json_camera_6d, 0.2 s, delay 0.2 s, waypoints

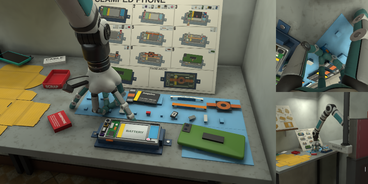R -92 53 780, 8 81 58, 43 -55 71, 5, tips 0 -10 132, 107 -35 134, 7 8 133, -7 8 133, -108 -35 133. Base. Camera 485, -4 -82 -57
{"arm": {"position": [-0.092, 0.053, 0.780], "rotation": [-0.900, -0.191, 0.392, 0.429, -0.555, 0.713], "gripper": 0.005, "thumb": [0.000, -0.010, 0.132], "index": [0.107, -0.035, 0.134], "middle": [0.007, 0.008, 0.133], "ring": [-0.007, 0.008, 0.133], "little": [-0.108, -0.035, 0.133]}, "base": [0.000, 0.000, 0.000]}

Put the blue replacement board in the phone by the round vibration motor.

{"arm": {"position": [-0.092, 0.050, 0.779], "rotation": [-0.900, -0.192, 0.392, 0.429, -0.555, 0.713], "gripper": 0.000, "thumb": [0.000, -0.007, 0.131], "index": [0.102, -0.033, 0.139], "middle": [0.004, 0.007, 0.132], "ring": [-0.004, 0.005, 0.130], "little": [-0.102, -0.033, 0.138]}, "base": [0.000, 0.000, 0.000]}
